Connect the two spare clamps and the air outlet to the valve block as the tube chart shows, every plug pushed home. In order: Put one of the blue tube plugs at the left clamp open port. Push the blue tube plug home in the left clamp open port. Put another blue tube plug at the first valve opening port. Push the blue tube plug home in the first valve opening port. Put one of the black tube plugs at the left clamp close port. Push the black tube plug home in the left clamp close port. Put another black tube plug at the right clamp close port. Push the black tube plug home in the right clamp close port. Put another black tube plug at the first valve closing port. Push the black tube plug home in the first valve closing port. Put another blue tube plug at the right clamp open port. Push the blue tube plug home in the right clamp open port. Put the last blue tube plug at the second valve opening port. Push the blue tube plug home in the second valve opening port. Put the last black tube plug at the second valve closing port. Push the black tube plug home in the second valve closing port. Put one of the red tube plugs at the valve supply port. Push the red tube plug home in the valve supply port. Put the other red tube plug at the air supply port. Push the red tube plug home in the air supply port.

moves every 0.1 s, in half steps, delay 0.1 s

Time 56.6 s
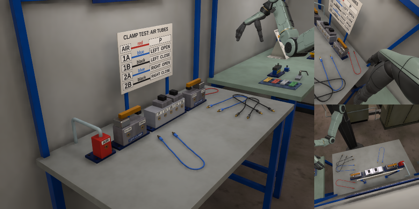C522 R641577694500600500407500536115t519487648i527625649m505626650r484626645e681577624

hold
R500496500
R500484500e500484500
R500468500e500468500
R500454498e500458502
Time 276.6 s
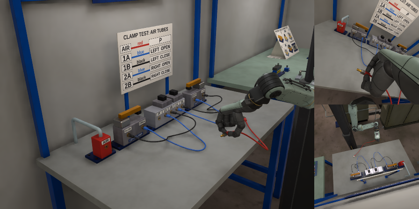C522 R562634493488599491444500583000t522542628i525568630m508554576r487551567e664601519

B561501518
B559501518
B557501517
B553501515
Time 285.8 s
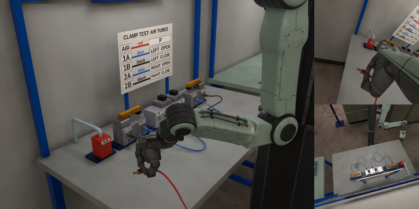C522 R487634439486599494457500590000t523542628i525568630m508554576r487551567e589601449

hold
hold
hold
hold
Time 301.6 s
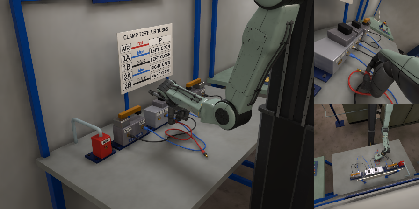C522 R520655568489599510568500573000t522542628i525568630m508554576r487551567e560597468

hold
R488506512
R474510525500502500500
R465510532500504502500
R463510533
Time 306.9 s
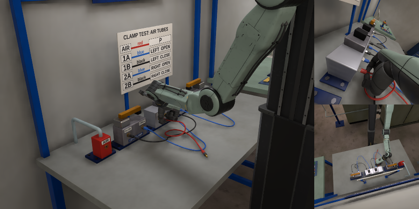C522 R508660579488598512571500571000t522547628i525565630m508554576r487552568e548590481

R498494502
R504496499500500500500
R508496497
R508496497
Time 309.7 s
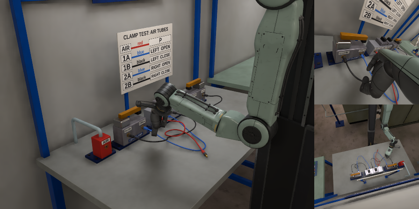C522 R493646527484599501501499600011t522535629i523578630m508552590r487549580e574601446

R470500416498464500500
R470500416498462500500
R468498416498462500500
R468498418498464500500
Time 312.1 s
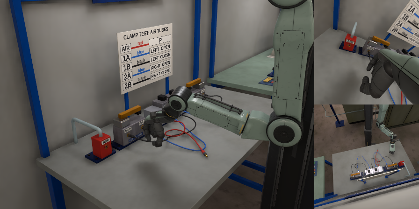C522 R492646504487599493452500588011t522535629i523578630m508552590r487549580e596601448

hold
hold
hold
hold
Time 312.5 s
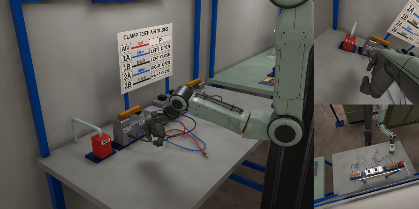C522 R492645504487599493452500588011t522535629i523578630m508552590r487549580e596601448

R515500506500492500500
R528502510500484500500
R539504514500478500500
R547506516500470500500
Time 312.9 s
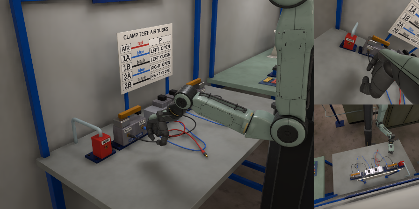C522 R497646506488599492445500584011t522535629i523578630m508552590r487549580e598601446

R554506517500468500500
R556506519500468500500
R554506519500466500500
R556506519500466500500
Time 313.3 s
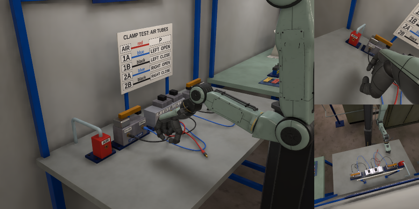C522 R509647510490599489426500567011t522535629i523578630m508552590r487549580e600600439

R556506519500466500500
R556508519500466500500
R556508519500464498500
R556506521502464498500
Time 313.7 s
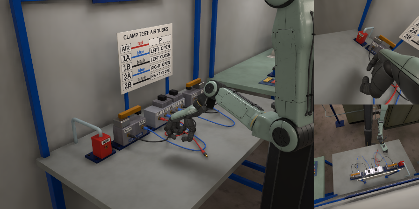C522 R520648513491599487413499549011t522535629i523578630m508552590r487549580e596600436

R556508521500466498500
R556510519500466498500
R554514519499464496500
R554518517499464496500
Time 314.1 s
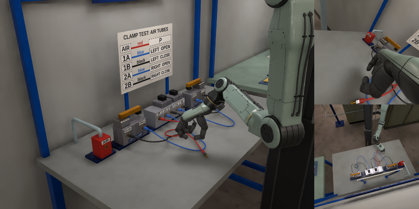C522 R534650518495599486402498520011t522535629i523578630m508552590r487549580e590601441

R552522518499466496500
R550528518499466496500
R545532515500466498500
R538534512500468498500
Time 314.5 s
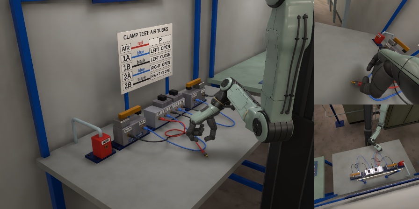C522 R545656522499599486400498494011t522535629i523578630m508552590r487549580e587602451

R526534508499476496500
R513530504499484496500
R504516501
R500504500500498498500
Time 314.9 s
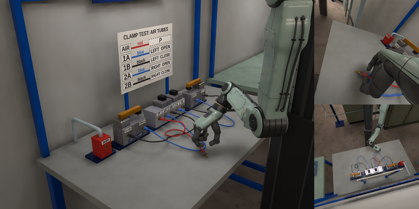C522 R550663523502599485402499478011t522535629i523578630m508552590r487549580e586601458

hold
hold
R492512499500498500500
R486526498500494500500
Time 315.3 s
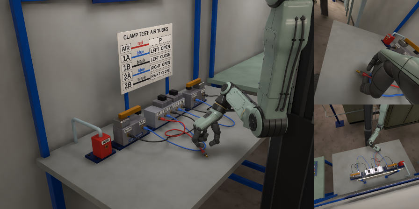C522 R550663523503599485403500478011t522535629i523578630m508552590r487549580e586601458

R486532498500494500500
R491532497500496500500
R496526499
R498518500
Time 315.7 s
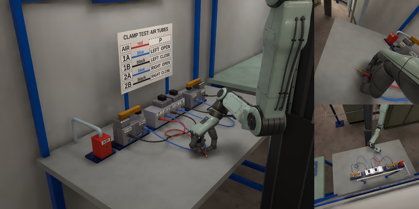C522 R548670523504599485404500474011t522535629i523578630m508552590r487549580e585601460

R500510500
hold
hold
Rt499502500i500497500
Rt500504500i501495500
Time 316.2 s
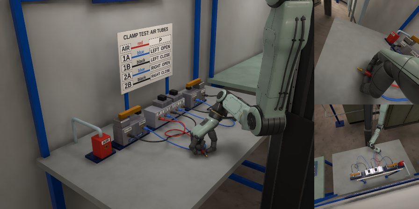C522 R547671523504599485404500474011t523535628i523578630m508552590r487549580e585601461

hold
R500502498500498500500t500503501i500496501
Ri500496501
R500502500500500500500i500496501
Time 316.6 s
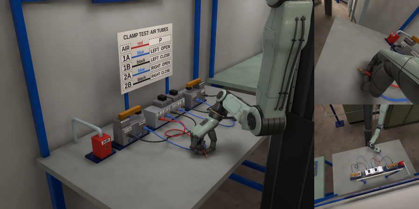C522 R547671523504599485404500473004t522539628i524572630m508552590r487549580e585601461

Rt500502500i501495500
Rt500501499i500498499r500500499
Rt500507497i501493496m500500497r500500497
Rt501512494i502488493m500499496r500500496
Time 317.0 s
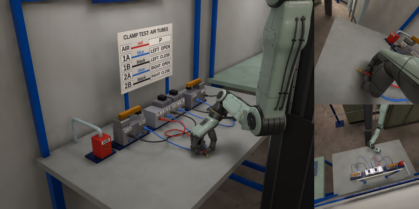C522 R547671523504599486404500473002t523540628i524569630m508552590r487549580e585601461

R500496498t502514493i503487492
R500482498t502515493i503486493m500500496r500500497
R497464492m500500496r500500497
R489450480t502514494m500500496r500500497
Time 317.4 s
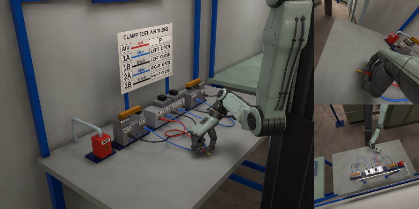C522 R547669523504599486404500473000t522542627i529567630m508552584r487549575e585601460

R475452458t503512495i497488494m500500496r500500497
R461462434t504514493i497487492m500500496r500501497
R452470417m500500496r500501497
R449476411m500501497r500501497
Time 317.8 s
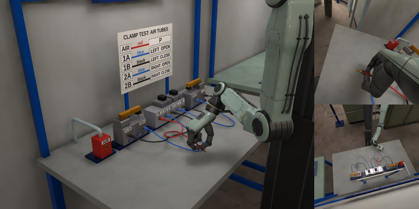C522 R541659512504599486404500473000t522542628i525568630m508552579r487549571e587602451

R446480410m500501498r500501497
R445482412
R440486417m500501499r500502499
R435490426
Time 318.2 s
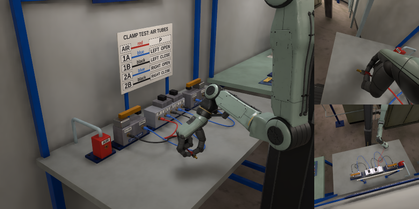C522 R528655492505599486404501473000t522542628i525568630m508553577r487551568e593600438

R430492433
R425496439
R424498446498502502500
R434500456498508502500
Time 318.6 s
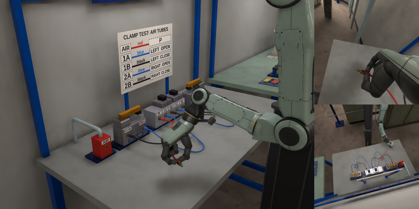C522 R513653478505599486404501473000t522542628i525568630m508554576r487552568e600600439

R445500464499516504500
R457500473498526502500
R464498476500532502500
R466498477500536502500
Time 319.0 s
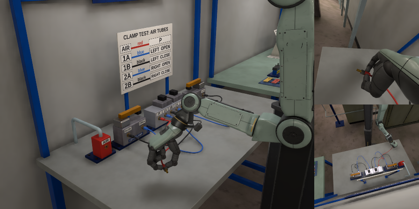C522 R501653470504599485401502488000t522542628i525568630m508554576r487552568e601600442

R466500477500538500500
R464502478500538500500
R464500480500538500500
R463500484500538500500t504514494
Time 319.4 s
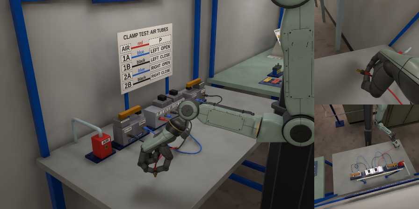C522 R493653465500599485401503516000t522542628i525568630m508554576r487552568e605600445

R462500488500538500500
R461500496500536500500
R460500505500536500500
R464502516500538498500
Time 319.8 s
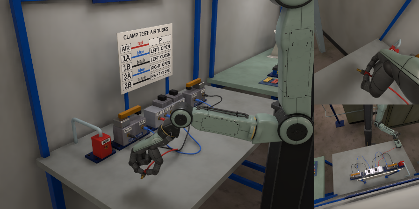C522 R485653464497599485410503544000t523542628i525567630m508554576r487552568e602600449

R469502523500538498500
R475500531500536498500
R479502534500536498500
R482502535500536500500
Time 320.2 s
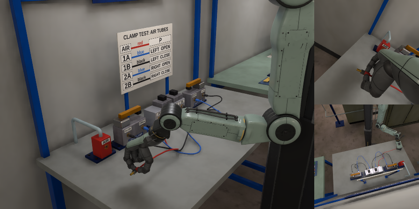C522 R478654469494599486426505568000t523542628i525567630m508554576r487552568e594601451

R484502535500536500500
R484502537500538498500
R484500537500538498500
R484502537500536498500
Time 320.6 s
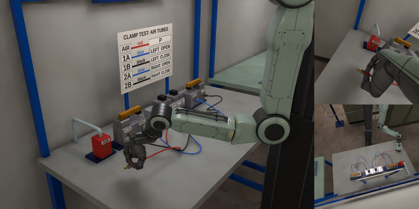C522 R474654478490599487449506586000t523542628i525567630m508554576r487552568e586602452

R484502535500536498500
R482502535500538498500t503513494i501488493
R482502537500538498500t503514493i502487492
R484500537498536498500t503515493
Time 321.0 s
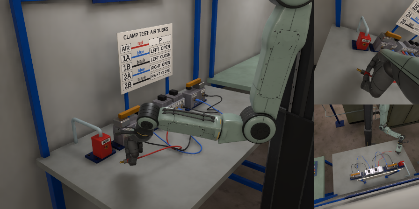C522 R470655486488599489476508597000t523542628i524567630m508554576r487552568e576601453

R484500537498536500500
R482502535500536500500i501486491
R482502535500536498500t503512494i500488492r500500499
R482500535500538498500t503513494i498486491
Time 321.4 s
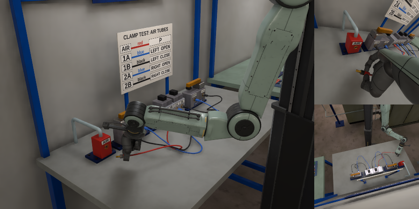C522 R466655494485598491503509600000t523542628i532566630m508554576r487552568e565599455

R482500535498538500500t505514493i497486490
R482500537498536500500i502486492
R484502535500536500500
R485500531500532500500
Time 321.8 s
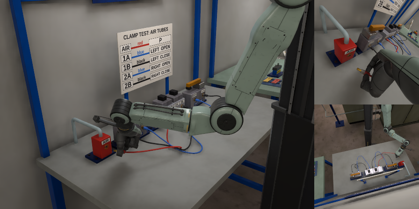C522 R462656503483598494532511594000t524542628i525567630m508554576r487552567e552595458

R488500524500526500500
R494500513
R499498504500504500500t502510496i502491495m500500499
Rt501508497i501492496
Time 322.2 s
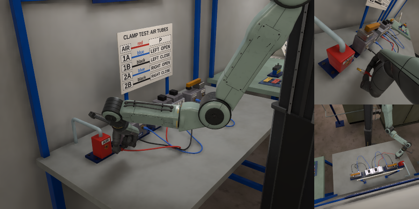C522 R460656507482598497546511588000t524542628i525568630m508554576r487552567e544592461

Rt501506498i500494497
Ri501494497
hold
R500502498
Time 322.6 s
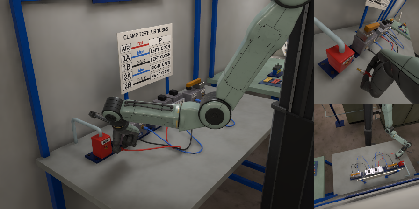C522 R460656507482598497546511588001t524541628i524568631m508554575r487552567e544592461

R500502498
hold
hold
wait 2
R492502503500508500500
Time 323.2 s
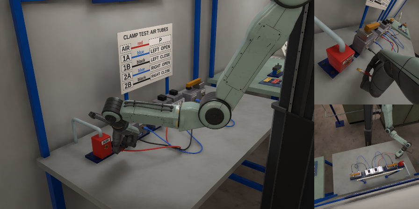C522 R460656507482598497546511588001t524541629i525568631m508554575r487552567e544592461

R485506505500516500500
R477506506502522500500
R475508506502524500500
R477506506500522502500i501493496
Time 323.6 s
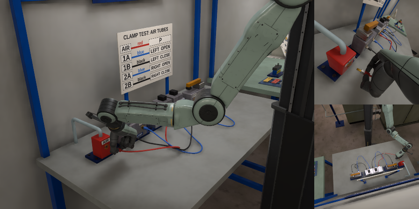C522 R457657508482598499555511583001t524541628i525568631m508554575r487552567e537588462

R482504503500520502500t501507497
R492502501t502509496i502491495
Rt501507497i501493496
R500500500500500500500t502506497
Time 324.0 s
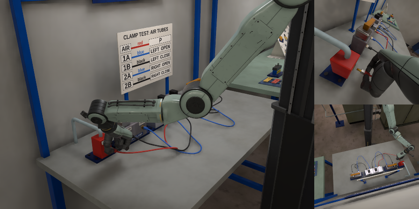C522 R453658509481598503566511574001t524541628i525568631m508554575r487552567e529583464

hold
Ri501494497
hold
R498500502500502500500
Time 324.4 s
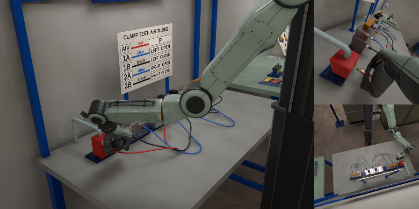C522 R453658509481598503566511574001t524541628i524568630m508554575r487552567e529583464

R497500505500504502500
R493498505
R489500508
R487500510
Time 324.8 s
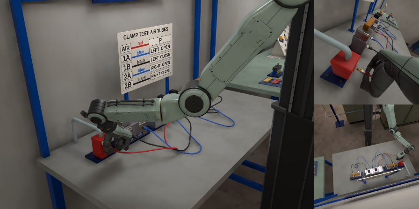C522 R452658510480598503567511573001t524541628i524568630m508554575r487552567e528582465

R489500510
R489498510
R491498508
R493498505t501508497i501492496
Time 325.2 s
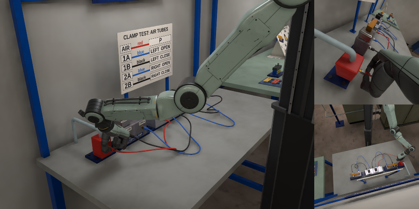C522 R450659512481598503567511573001t524541628i524568631m508554575r487552567e525580466

Rt502509497i502491495
Rt502511496i502489494
R494498503t503512495i503488493
Rt502510496i502490495
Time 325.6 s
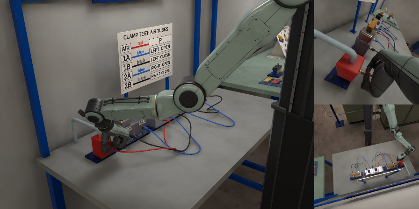C522 R450659512480598503567511573000t523542628i524568631m508554575r487552567e524579466

R498500500t500503499i500496498
R501500496t500499500i499500500
R507502491502502500500t500499500i500501500
R514506488502504500500t500499500
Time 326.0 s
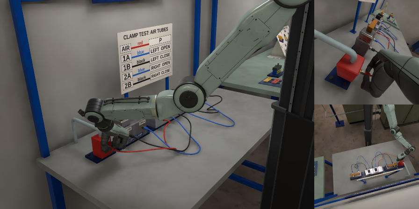C522 R449658512480598503567511573001t523541628i524569631m508554575r487552567e525579466

R518504485502506500500i500501499
R518502485502506500500t500499499
R511502490
Rt499500500i499502500m500499505r500498505
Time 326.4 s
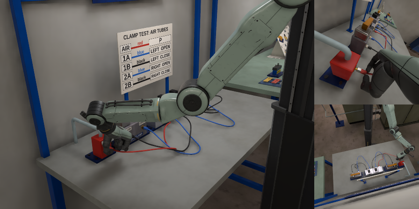C522 R453659509480598505570510571003t523540628i525570630m508554575r487552567e527582464

Rt499501501m500499507r500497507
Rm500500507r500497509
Rm500500507r500499507
Rm500500507r500500505
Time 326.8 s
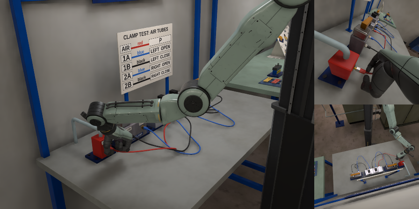C522 R453659509480598506570510571003t522540628i524572630m508553582r487549574e528582464

Rm500500503r500500503
Rm499500503
Rt500503500i500497500
Rt500505500i500495500m500500502r500500501
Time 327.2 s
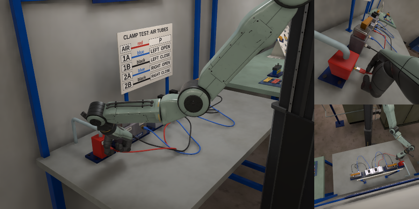C522 R453659509481598506570510571003t522540629i524573630m508553588r487549579e528582464

hold
Rt500504500i500495500
R498500500t500503500i500495500
R498500500t500504500i501495500
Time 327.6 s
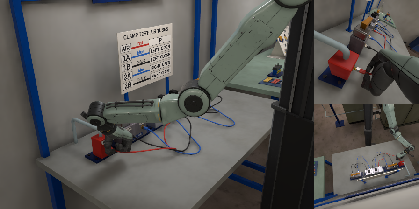C522 R453659509481598506570510571000t522545629i524568631m508553589r487549580e528582464

Rt500505499i500499499
Rt501504497i501495497r500500499
Rt502512493i503486492m500500497r500500497
Rt503519488i504479487m500500496r500500496
Rt503521487i504478486
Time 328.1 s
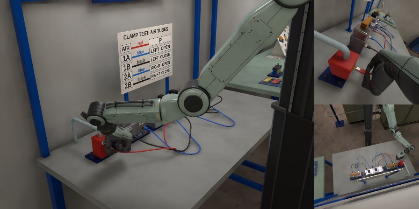C522 R453659509481598506570510571000t523547629i526567631m508553589r487549579e528582464

R496498503m500500496r500500497
R495498505m500500496r500500497
R489498508m500500496r500500497
R486496511m500500496r500500497
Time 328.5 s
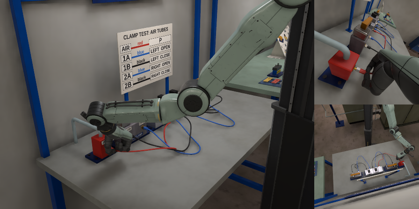C522 R453659509481598506570510571000t523547628i525565630m508553583r487549574e527582464

R484496511m500500496r500501497
R480494513r500501497
R478494516m500501497r500501497
R480496515
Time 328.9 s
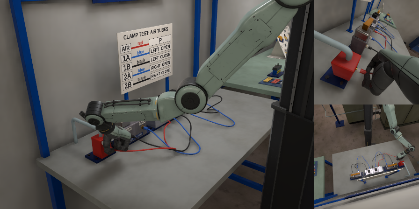C522 R451659510481598506570510571000t522547628i525565630m508553578r487549571e525580465

R486500512m500501498r500501498
Rr500502499
hold
hold
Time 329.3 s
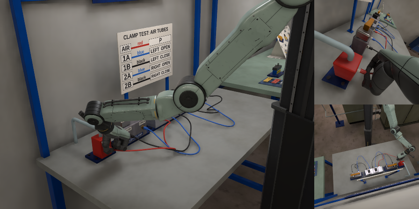C522 R451659511481598506570510571000t522547628i525565630m508554576r487551568e524579465

R493498507
R500498502
R504498499
R508500497
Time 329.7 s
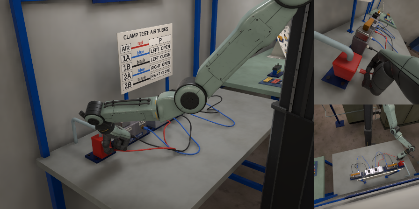C522 R451659510480598506570510571000t522547628i525565630m508554576r487552568e525580465

R508500497
Rt503519489i504481488r499500499
Rt503519488
Rt503520488i504480487
hold
